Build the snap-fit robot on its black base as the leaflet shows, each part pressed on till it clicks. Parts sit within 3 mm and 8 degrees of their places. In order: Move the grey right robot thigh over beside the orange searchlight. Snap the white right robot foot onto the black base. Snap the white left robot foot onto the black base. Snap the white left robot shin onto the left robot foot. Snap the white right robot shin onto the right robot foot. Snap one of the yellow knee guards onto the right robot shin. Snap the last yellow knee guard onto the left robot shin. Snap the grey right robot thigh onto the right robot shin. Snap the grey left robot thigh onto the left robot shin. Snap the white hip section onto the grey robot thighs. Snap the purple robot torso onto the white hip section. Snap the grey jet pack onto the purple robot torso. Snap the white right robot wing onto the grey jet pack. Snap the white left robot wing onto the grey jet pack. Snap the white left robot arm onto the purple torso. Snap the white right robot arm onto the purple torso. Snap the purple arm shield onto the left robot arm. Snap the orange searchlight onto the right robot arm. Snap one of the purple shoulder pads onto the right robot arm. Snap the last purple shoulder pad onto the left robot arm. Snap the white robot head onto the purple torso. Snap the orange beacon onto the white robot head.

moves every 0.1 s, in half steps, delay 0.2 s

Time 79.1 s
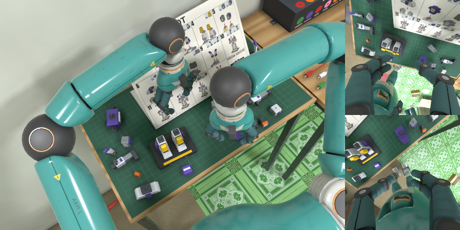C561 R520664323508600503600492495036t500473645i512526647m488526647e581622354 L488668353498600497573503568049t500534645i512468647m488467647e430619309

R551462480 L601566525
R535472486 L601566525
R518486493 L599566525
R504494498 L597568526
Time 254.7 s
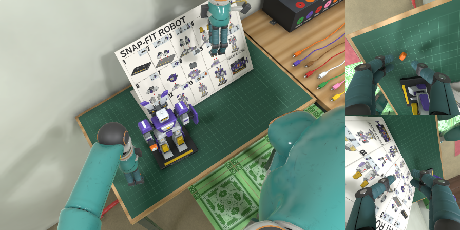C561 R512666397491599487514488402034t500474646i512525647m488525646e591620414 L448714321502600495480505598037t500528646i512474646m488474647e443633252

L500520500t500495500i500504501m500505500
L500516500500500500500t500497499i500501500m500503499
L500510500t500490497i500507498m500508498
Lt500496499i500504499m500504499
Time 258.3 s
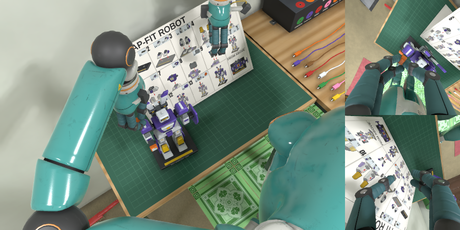C561 R512666397491599487514488402034t500474646i512525647m488525646e591620414 L466652334497600496543505590000t500509645i512489648m488497644e446606266

L521532515500506498500
L506524504
hold
hold
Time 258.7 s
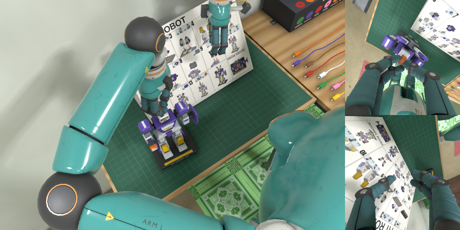C561 R512666397491599487514488402034t500474646i512525647m488525646e591620414 L476656342497600495551505586000t500509645i512489648m488497644e448608277

hold
hold
L498506502500498500500
L498512502498498502500
L500514502
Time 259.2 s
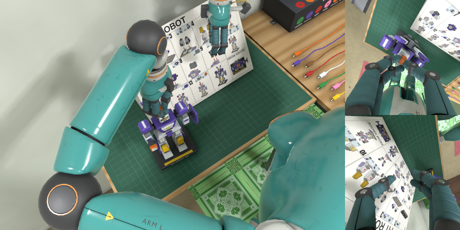C561 R512666397491599487514488402034t500474646i512525647m488525646e591620414 L477657343498600496551505586000t500509645i512489648m488497644e448609277

L500514502e500498500
L500514500
L500510500i500513495
L500506500
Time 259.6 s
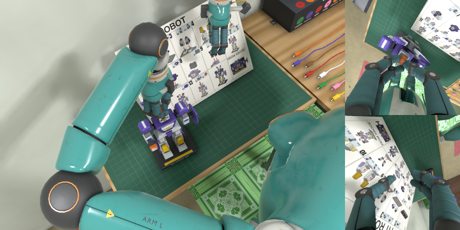C561 R512666397491599487514488402034t500474646i512525647m488525646e591620414 L476660343497600495550506586000t500509645i512489648m488497644e448609277

hold
hold
L500510500t500487494i500518492m500505498
L500516500t500480489i500523488m500511494
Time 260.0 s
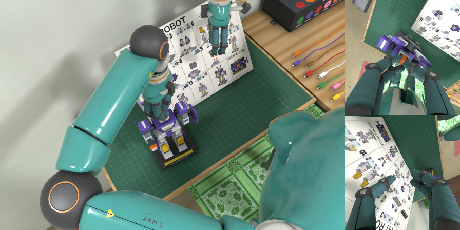C561 R512666397491599487514488402034t500474646i512525647m488525646e591620414 L476661343497600495550506586000t500509645i512489647m488497644e448609277

L500518498t500480489i500524488m500511494
L500522498i500524488
Lt500481490i500523489
L500522498t500479488i500522490m500507496
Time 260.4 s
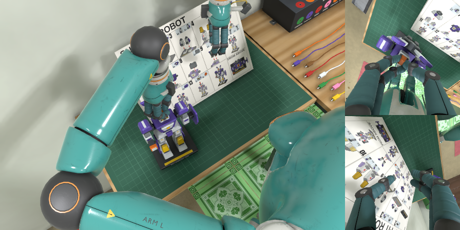C561 R512666397491599487514488402034t500474646i512525647m488525646e591620414 L477662343496600496550506586000t500508644i512489647m488501642e448610277

hold
hold
L500512498t500484492i500517493m500506497
L500502500t500495498i500506498m500502499
L500500500t500501500i500499500m500499500
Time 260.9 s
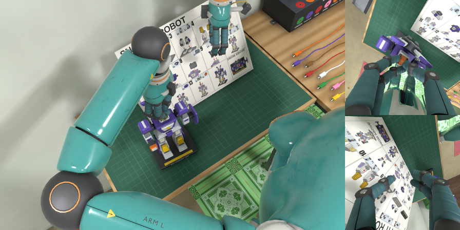C561 R512666397491599487514488402034t500474646i512525647m488525646e591620414 L477662343496600496550506586000t500507644i512488646m488502642e448610277

L500500500t500502500i500498500m500498500
Lt500503500i500497500m500497500
L500496500t500504500i500496500m500496500
L500482500t500515501i500488500m500482503
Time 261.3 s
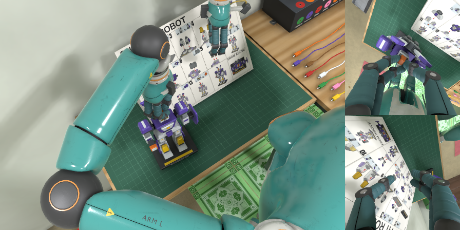C561 R512666397491599487514488402034t500474646i512525647m488525646e591620414 L477662343496600495550506586000t500509644i512487647m488500642e448610278

L500460500t500522501i500483500m500474504
L500428500t500518501i500487500m500476504
L502404500m500484502e516442499
L502398500t500503500m500492501e522426497
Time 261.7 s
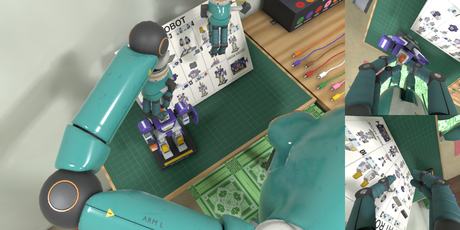C561 R512666397491599487514489402034t500474646i512525647m488525646e591619414 L477657343497600495550506586023t500522645i512477647m488487645e449608278

L500408500m500496500e526426493
L498428500e522444495
L500448500e518458495
L500478500500500498500m500499500
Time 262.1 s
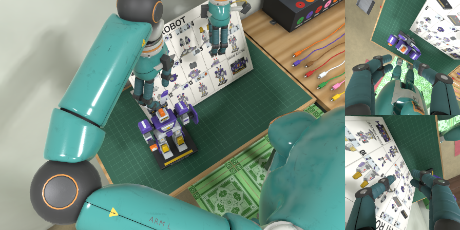C561 R512666397491599487514488402034t500474646i512525647m488525646e591620414 L477637343497600495550506586044t500532645i512470647m488471647e453594277

L500490500
hold
hold
hold
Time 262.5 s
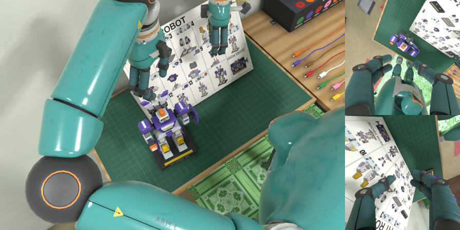C561 R512666397491599487514488402034t500474646i512525647m488525646e591620414 L477629343497600495550506586045t500532645i512470647m488470646e455588276

hold
hold
L500504502
hold
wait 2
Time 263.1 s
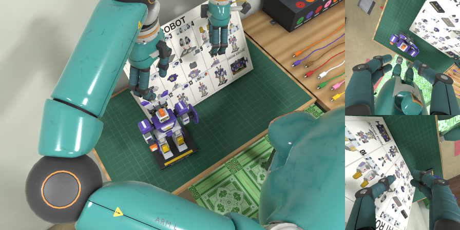C561 R512666397491599487514488402034t500474646i512525647m488525646e591620414 L477630343497600495550506586045t500532645i512470647m488470646e455588276

hold
hold
hold
hold
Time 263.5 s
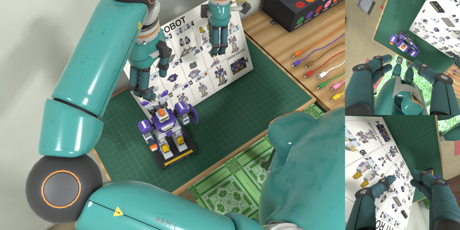C561 R512666397491599487514488402034t500474646i512525647m488525646e591620414 L477630343497600495550506586045t500532645i512470647m488470647e455589277

hold
hold
hold
hold
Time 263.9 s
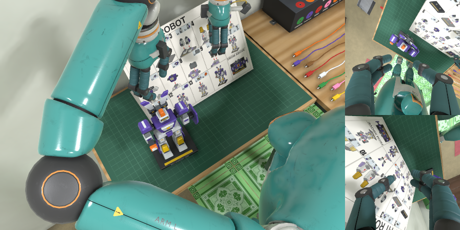C561 R512666397491599487514488402034t500474646i512525647m488525646e591620414 L477630343497600495550506586045t500532645i512470647m488470646e455589277

done
